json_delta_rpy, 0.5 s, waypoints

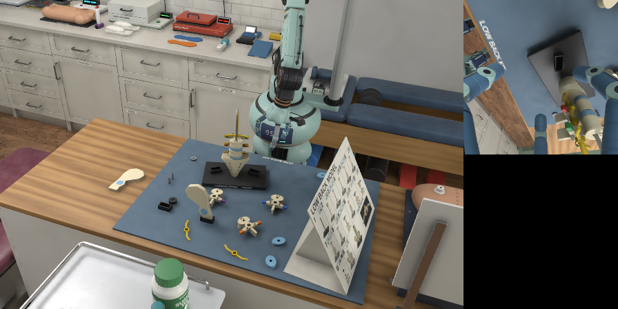R 400 44 178, 2 -17 -99, 76 -64 12, 91, tips 0 -58 147, 45 26 147, -44 25 147. Base. Camera 1755 341 1054, -78 -26 -57, -33 94 3

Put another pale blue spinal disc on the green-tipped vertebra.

{"arm": {"position": {"x": -44.2, "y": 79.4, "z": -48.4}, "rotation": {"roll": 4.9, "pitch": 2.5, "yaw": 29.6}, "grip": 0.49, "thumb": {"thumb_x": 0.0, "thumb_y": 12.6, "thumb_z": 0.0}, "index": {"index_x": -10.2, "index_y": -6.1, "index_z": -0.5}, "middle": {"middle_x": 8.3, "middle_y": -5.1, "middle_z": -0.5}}, "base": {"forward": 0.0, "left": 0.1, "turn_left": 0.0}}
